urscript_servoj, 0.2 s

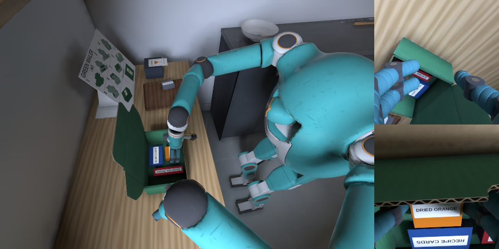R joints 89 32 -63 84 66 -90 -22, 545 -20 824, 14 1 -99, 0 100 1, 58, tips 0 -39 145, 12 37 147, -12 37 147. L joints 84 66 -42 94 92 -91 -104, 558 220 978, 14 -26 -96, 86 51 -2, 40, tips 0 29 146, 12 -28 147, -12 -28 147. Torso joints 430. Base. Camera 532 352 1508, -8 -60 -80, -99 14 0
servoj([1.5549, 0.5544, -1.0976, 1.4696, 1.1558, -1.5703, -0.3785]) # right
rq_move(137) # right
set_thumb([0.000, -0.039, 0.145]) # right
set_index([0.012, 0.037, 0.147]) # right
set_middle([-0.012, 0.037, 0.147]) # right
servoj([1.4599, 1.1555, -0.7285, 1.6381, 1.5989, -1.5940, -1.8140]) # left
rq_move(175) # left
set_thumb([0.000, 0.029, 0.146]) # left
set_index([0.012, -0.028, 0.147]) # left
set_middle([-0.012, -0.028, 0.147]) # left
set_torso([0.430])
set_base([0.000, 0.000, 0.0000])

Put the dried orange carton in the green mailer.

rq_move(126) # right
set_thumb([0.000, -0.041, 0.145]) # right
set_index([0.012, 0.040, 0.147]) # right
set_middle([-0.012, 0.040, 0.147]) # right
rq_move(174) # left
